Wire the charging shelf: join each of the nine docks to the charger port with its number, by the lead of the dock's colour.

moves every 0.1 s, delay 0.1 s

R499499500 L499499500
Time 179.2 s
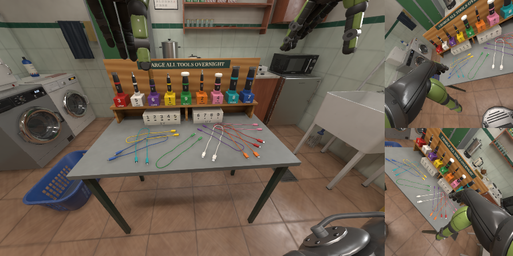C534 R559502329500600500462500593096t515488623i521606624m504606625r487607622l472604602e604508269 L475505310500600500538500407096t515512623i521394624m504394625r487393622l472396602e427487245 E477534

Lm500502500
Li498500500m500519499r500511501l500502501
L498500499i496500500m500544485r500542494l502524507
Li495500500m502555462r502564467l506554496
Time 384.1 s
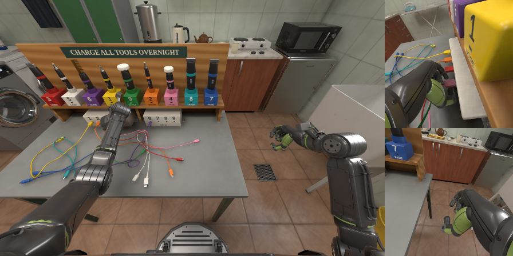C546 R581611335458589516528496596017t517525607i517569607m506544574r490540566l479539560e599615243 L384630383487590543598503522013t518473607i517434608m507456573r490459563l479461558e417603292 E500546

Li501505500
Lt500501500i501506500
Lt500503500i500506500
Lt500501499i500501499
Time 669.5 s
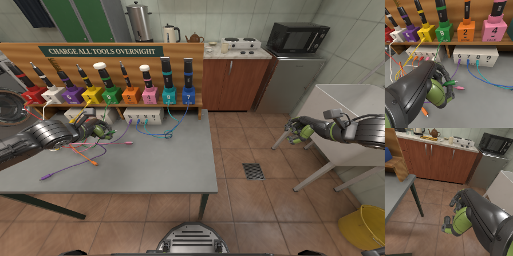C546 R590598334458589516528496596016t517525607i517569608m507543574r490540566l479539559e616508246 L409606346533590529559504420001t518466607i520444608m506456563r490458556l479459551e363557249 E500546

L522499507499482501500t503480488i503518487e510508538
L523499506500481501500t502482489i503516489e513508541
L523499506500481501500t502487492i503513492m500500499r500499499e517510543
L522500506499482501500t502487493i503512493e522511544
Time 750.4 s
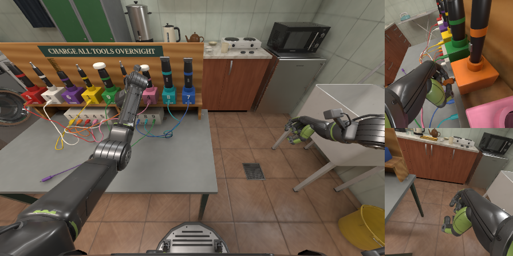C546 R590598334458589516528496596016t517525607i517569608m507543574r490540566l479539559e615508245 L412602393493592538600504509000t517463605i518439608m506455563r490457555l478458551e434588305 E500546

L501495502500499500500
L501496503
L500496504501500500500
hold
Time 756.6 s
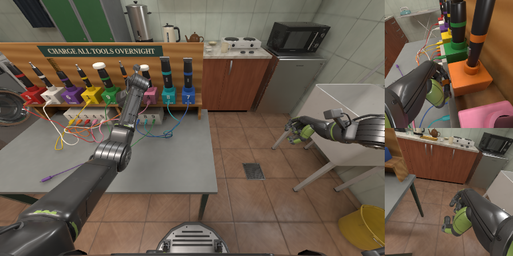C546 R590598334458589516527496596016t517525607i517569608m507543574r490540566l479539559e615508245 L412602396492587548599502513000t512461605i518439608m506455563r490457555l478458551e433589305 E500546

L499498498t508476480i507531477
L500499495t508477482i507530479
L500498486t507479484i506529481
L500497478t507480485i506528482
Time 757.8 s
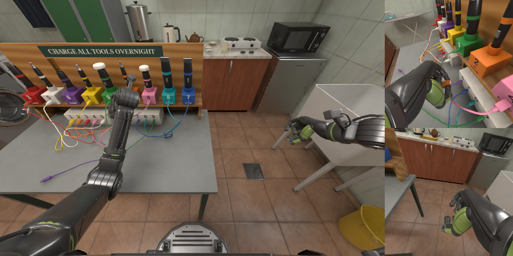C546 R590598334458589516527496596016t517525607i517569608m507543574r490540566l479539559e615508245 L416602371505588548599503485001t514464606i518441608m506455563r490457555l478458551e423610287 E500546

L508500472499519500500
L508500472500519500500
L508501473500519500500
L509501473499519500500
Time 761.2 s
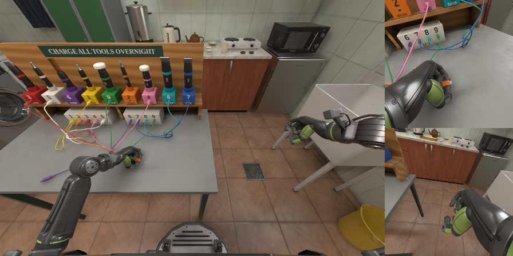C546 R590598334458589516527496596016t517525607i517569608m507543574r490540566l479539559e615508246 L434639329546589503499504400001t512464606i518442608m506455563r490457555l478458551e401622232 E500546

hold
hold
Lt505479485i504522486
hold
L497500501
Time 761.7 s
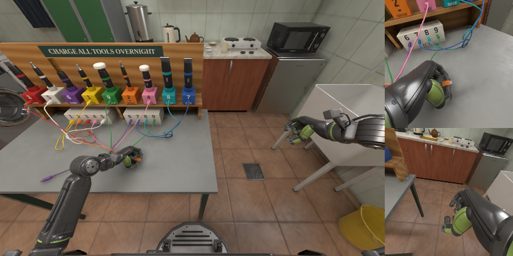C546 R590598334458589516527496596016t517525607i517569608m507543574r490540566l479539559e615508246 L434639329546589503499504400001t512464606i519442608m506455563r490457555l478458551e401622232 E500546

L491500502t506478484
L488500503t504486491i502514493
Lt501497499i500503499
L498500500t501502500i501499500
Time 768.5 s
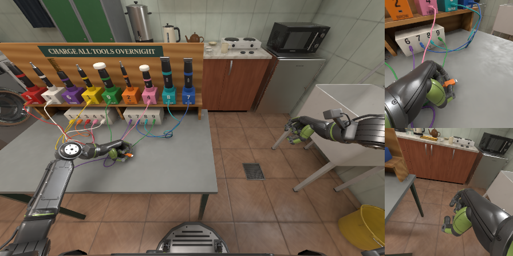C546 R590598334458589516527496596016t517525607i517569608m507543574r490540566l479539559e615508246 L419636335553584490474505404003t519466607i518441609m507456564r490459558l479460552e391614244 E500546

L499488500497500488500
L499485500496500485500
L499484500495500483500r500498499l500499500
L499483499494500482500
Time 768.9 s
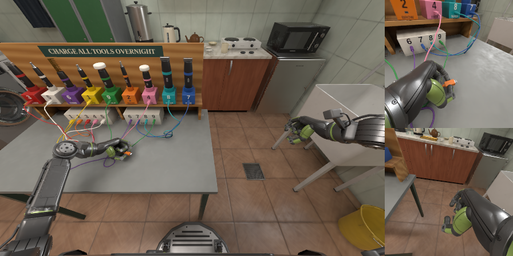C546 R590598334458589516527496596016t517525607i517569608m507543574r490540566l479539559e615508246 L419631335567573486474505403003t519467607i518442609m507455563r490458556l478459551e392614247 E500546

L499480500495499482500
L498472501496495484500
L498463503496491485500
L498458503497488487500
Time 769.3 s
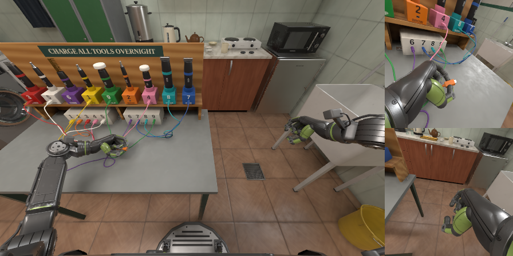C546 R590598334458589516527496596016t517525607i517569608m507543574r490540566l479539559e616508246 L419620336584552485481504402003t519467607i518442609m507455563r490457556l478458551e393614249 E500546

L497456503498486488500e504504493
L497460505499484490500
L497467507500483493500
L497476507500482497500
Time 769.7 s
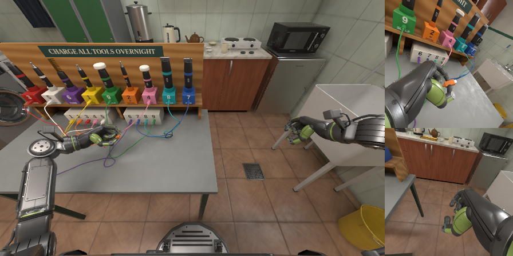C546 R590598334458589516528496596016t517525607i517569608m507543574r490540566l479539559e616508246 L419602339593537504503503400003t519467607i518442609m507455563r490457556l478458551e394616245 E500546

L498485508500482500500
L498492509500482502500
L498495509499482503500
L498496509499482504500
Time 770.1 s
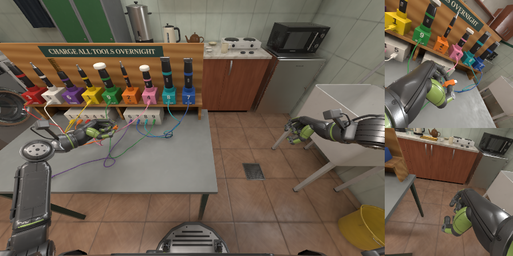C546 R590598334458589516527496596016t517525607i517569608m507543574r490540566l479539559e616508246 L417596344588537529530503405003t518467607i518442610m507455563r490457556l478458551e395618241 E500546

L498496510499481504500
L498496510498481504500
L498496510498482504500
L498495510498482503500
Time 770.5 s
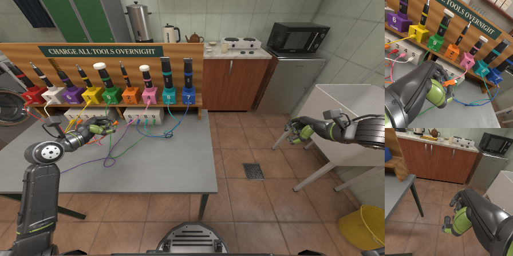C546 R590598334458589516528496596016t517525607i517569608m507543574r490540566l479539559e616508246 L416595349574543551555503417003t518467607i518442610m507455563r490457556l478458551e399620242 E500546

L498495510497482503500
L499496511497482503500
L499496511497482503500
L498496511497481503500
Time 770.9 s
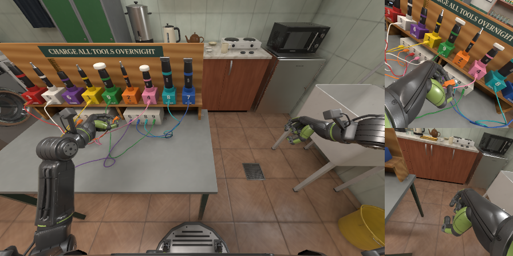C546 R590598334458589516528496596016t517525607i517569608m507543574r490540566l479539559e616508246 L415593354556548567576503435003t518467607i518442610m507455563r490457556l478458551e407623250 E500546

L498496511496481503500t502480488i504521485
L498496511496482503500t502477486i505524483
L498496511496482503500t502480488i504521485
L498496511496481502500t501483491i503518488
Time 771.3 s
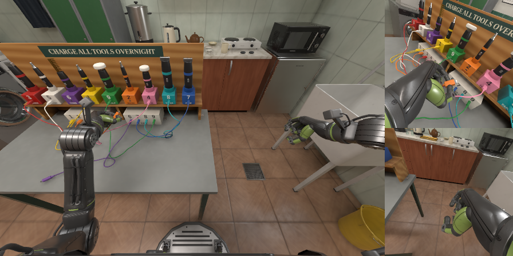C546 R590598334458589516528496596016t517525607i517569608m507543574r490540566l479539559e615508246 L413592360534554577591503458003t518467607i519442610m507455563r490457556l478458551e416624261 E500546

L498495511496481501500
L498495512496482501500t502482489i504520486
L498496512495482501500t502483491i503518488
L498500515493484502500e508485530
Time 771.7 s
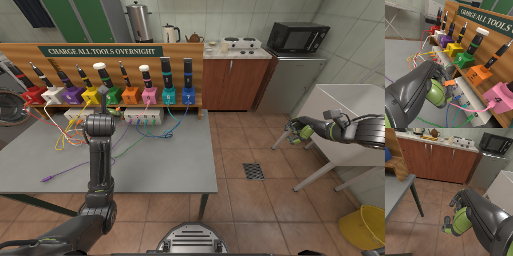C546 R590598334458589516528496596016t517525607i517569608m507543574r490540566l479539559e615508246 L412590365511559580599502485003t518467607i519442610m507455563r490457556l478458551e425620274 E500546

L498504518489487502500e498480530
L497509520485492501500t502481489i504520486e498478529
L498513521483497500500t503481489
L499515521483500500500t503483491i504518488
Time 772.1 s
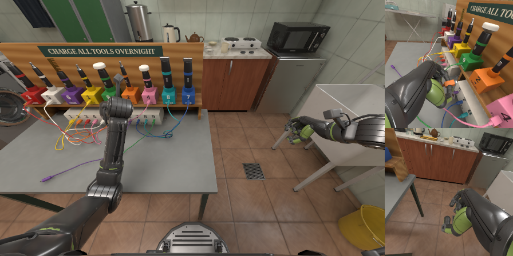C546 R590598334458589516528496596016t517525607i517569608m507543574r490540566l479539559e615508245 L411594373497573568600504501003t517467607i519442610m507455563r490457556l478458551e425611287 E500546

L500513519484501501500t503480488i504521485
L500510514488500501500t503477485i505523482
L499507509492500500500t503474483i506526480
L499503504
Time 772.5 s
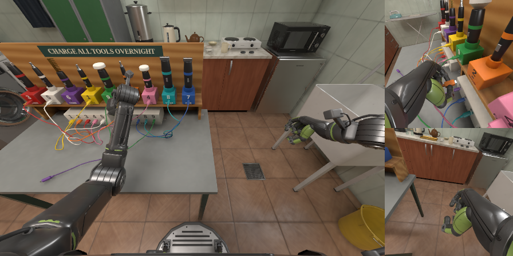C546 R590598334458589516528496596016t517525607i517569608m507543574r490540566l479539559e615508245 L411600380496586551600505500003t518467607i518442610m507455563r490457556l478458551e428604294 E500546

L499500501499500500500t503478487i505522484m500499498r500500499l500500499
Lt503482490i504519487
Lt503483490m500500499
Li504518488m500500501
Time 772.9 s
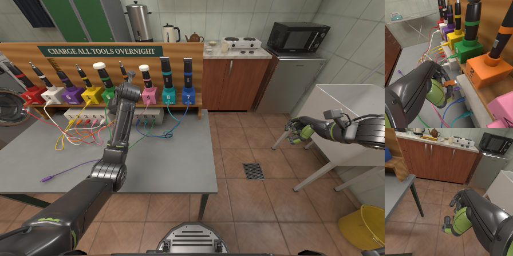C546 R590598334458589516528496596016t517525607i517569608m507543574r490540566l479539559e615508245 L411601381496587549600505500004t518467607i518442610m507454561r490457555l478458550e428603294 E500546

hold
L499499498
hold
hold
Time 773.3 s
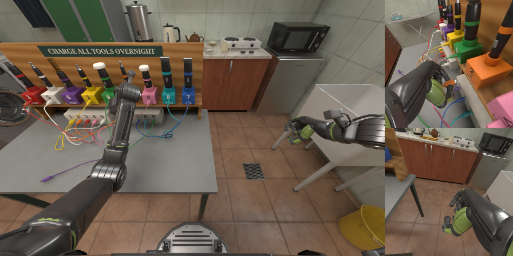C546 R590598334458589516527496596016t517525607i517569608m507543574r490540566l479539559e615508245 L411601381496587549600505500004t519467607i518442610m506454562r490457555l478458550e428604294 E500546

hold
L499499507500501499500
L499499515501502499500
L499498517502502499500
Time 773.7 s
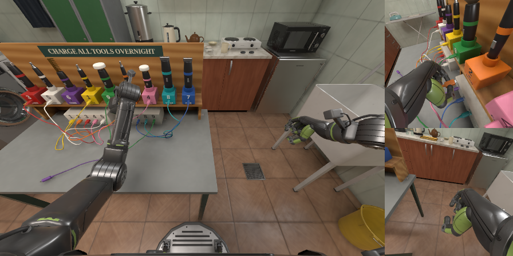C546 R590598334458589516528496596016t517525607i517569608m507543574r490540566l479539559e615508245 L411601384498587549600504498004t519467607i518442610m506454562r490457555l478458550e428602296 E500546

L499498515
L499498508501501499500
hold
L499499499
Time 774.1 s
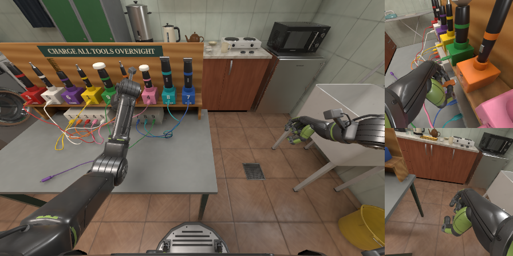C546 R590598334458589516528496596016t517525607i517569608m507543574r490540566l479539559e615508245 L411600389499586550600503497004t519467607i518442610m506454562r490457555l478458550e429600297 E500546

hold
L499500500
L499500504
L500500508501499500500
L500499508
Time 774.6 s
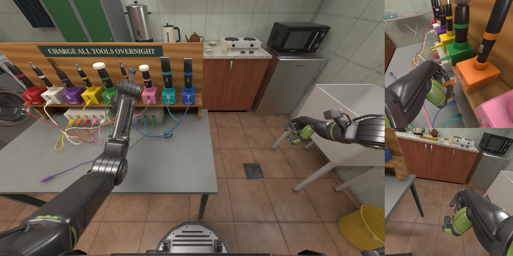C546 R590598334458589516528496596016t517525607i517569608m507543574r490540566l479539559e615508245 L411601390499586551600503497004t519467607i518442610m506454562r490457555l478458550e430598299 E500546

L499499505
L498499502
L499500500t501481489i504519486r500500501l501500501
L499499500t502478487i505522484
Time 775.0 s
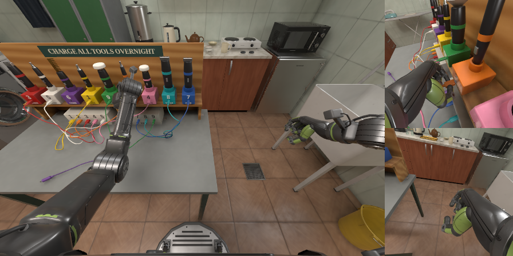C546 R590598334458589516528496596016t517525607i517569608m507543574r490540566l479539559e615508245 L411601392499586551600503497004t519467607i518442610m506454562r490457555l478458550e430597300 E500546

L500498500t503475484i506525481
L501497500t503473481i506527477
L501497500t504470478i507529474
Lt505468475i508531471
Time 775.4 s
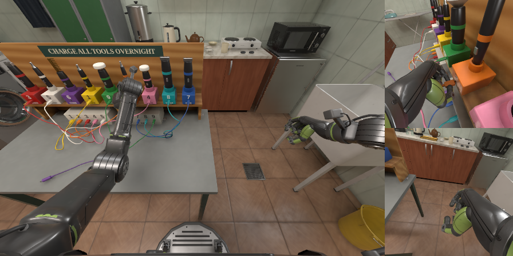C546 R590598334458589516527496596016t517525607i517569608m507543574r490540566l479539559e615508245 L411600393499586551600503498004t518466607i518442610m506454562r490457556l478458551e430597300 E500546

L499500500
L499500501500499500500t505469476
L499500501t506471477i509533470
L500500502500499500500
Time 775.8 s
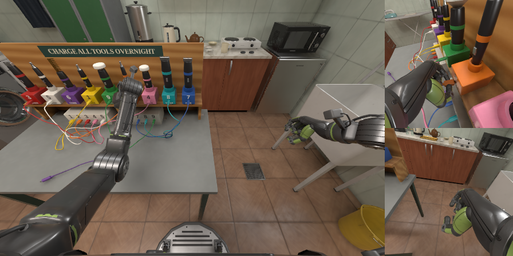C546 R590598334458589516528496596016t517525607i517569608m507543574r490540566l479539559e615508245 L411600393498586551600503498002t516464606i518439610m506454562r490457556l478458551e431597300 E500546

L500500503500499500500
L499500503500499500500
L499500502
hold
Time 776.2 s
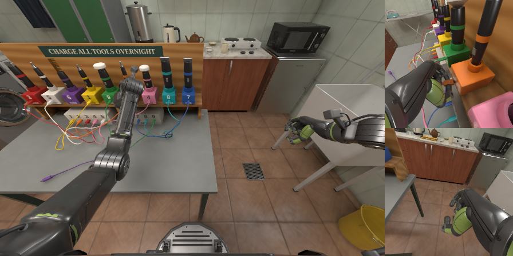C546 R590598334458589516528496596016t517525607i517569608m507543574r490540566l479539559e615508246 L411601394498586551600503500002t516463606i518438610m506454562r490457556l478458551e431596301 E500546

hold
hold
Lt507473479i509534469
hold
hold
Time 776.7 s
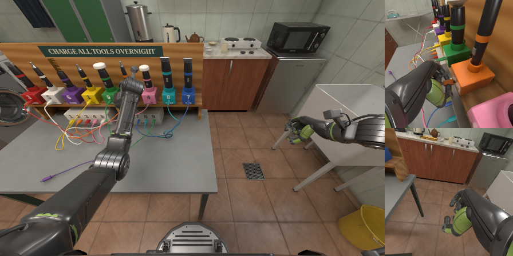C546 R590598334458589516528496596016t517525607i517569608m507543574r490540566l479539559e615508246 L411601394497586551600503500002t516463606i518438610m506454562r490457556l478458551e431596301 E500546

hold
hold
hold
L501499501500497500500
